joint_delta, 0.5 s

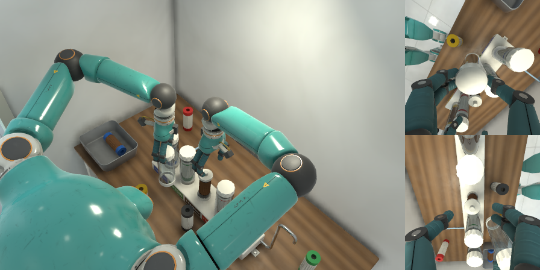R joints 109 45 -89 98 -76 78 85, 443 -49 250, 0 0 -100, -98 20 0, 69, tips 0 -44 145, 12 43 146, -12 43 146. L joints 98 53 -74 114 -82 88 100, 390 92 255, -1 1 -100, 95 32 -1, 47, tips 0 32 145, 12 -32 146, -12 -32 146. Torso joints 478. Base. Camera -143 -412 1128, 56 38 -73, 60 -80 4

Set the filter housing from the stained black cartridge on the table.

R498462500468495496505501t500500500i500500500m500501500 L404529447534394433187485t500463484i500532489m500533489 B500500500
